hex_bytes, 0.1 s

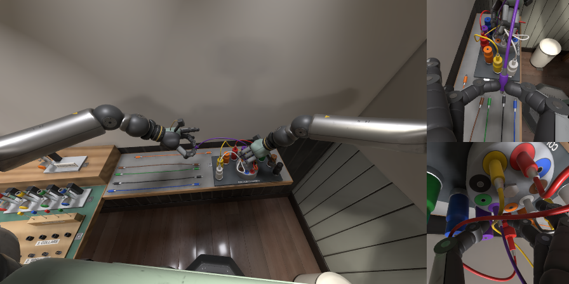R 168 572 457, -40 86 31, -76 -12 -63, 25, tips 0 -21 143, 23 62 147, 0 22 147, -23 41 147. L -75 456 404, 76 63 14, 14 6 -99, 4, tips 0 18 130, 23 -87 141, 0 -3 133, -23 -77 145. Base. Camera 1513, 0 72 69, 100 0 0

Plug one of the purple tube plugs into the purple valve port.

800800800800800800C3380080D8018007E7800800800800800800800800800800800800800FFF800800800800800800800800800800800800800800800
